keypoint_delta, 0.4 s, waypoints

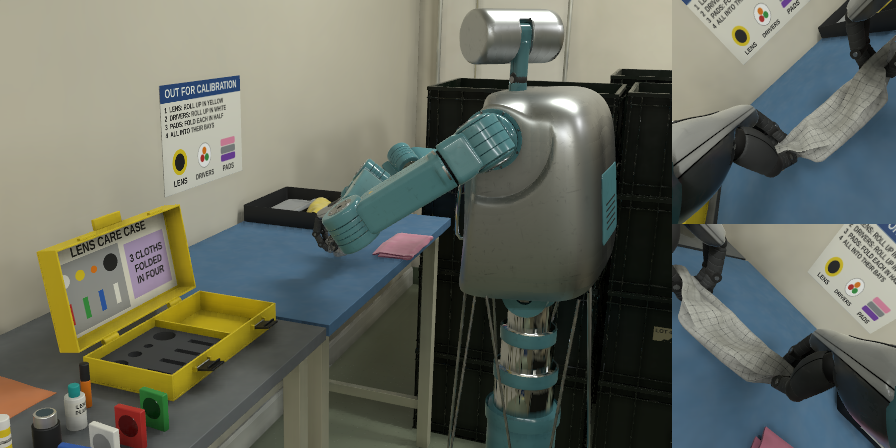R 62 553 2024, -7 100 -5, -96 -5 27, 1, tips 17 41 122, 22 57 125, 5 56 124. L -6 553 1855, -2 100 8, 90 5 -43, 1, tips 17 -41 123, 21 -58 125, 4 -56 124. Base. Camera 1462, 0 26 97, 100 -1 0

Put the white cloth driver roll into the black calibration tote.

R394470622498499499506500490t501522490i498482492m500493496 L430470610493500503499500493t501478490i499518492m500507497 B500500500
